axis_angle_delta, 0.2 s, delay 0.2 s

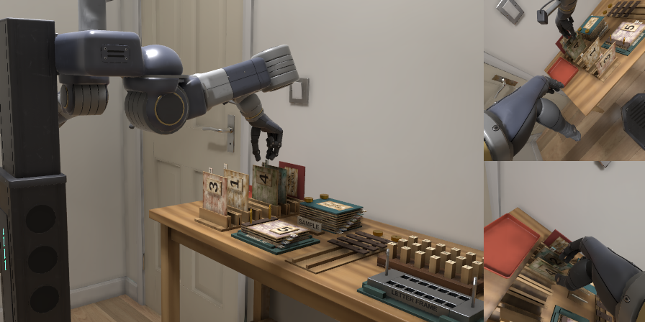R 584 81 176, 0 0 -100, 100 7 0, 32, tips 15 24 124, 24 71 126, 7 70 126, -10 41 66, -21 39 59. L 307 277 259, -12 0 -99, -96 24 12, 96, tips 15 12 123, 21 -106 124, 4 -106 125, -13 -107 122, -28 -104 102. Base. Camera -396 -1170 443, 57 80 -18, 81 -58 2

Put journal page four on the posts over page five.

right position: 0.1 0.0 -3.8; gripper: 1.5; thumb: 0.0 0.8 0.0; index: 0.0 -0.8 0.0; middle: 0.0 -0.9 0.0; ring: 0.0 0.0 0.0; little: 0.0 0.0 0.0
left position: 0.0 0.0 0.0; rotation: 0.51 0.85 0.16 0.1
base: 0.0 0.0 0.0
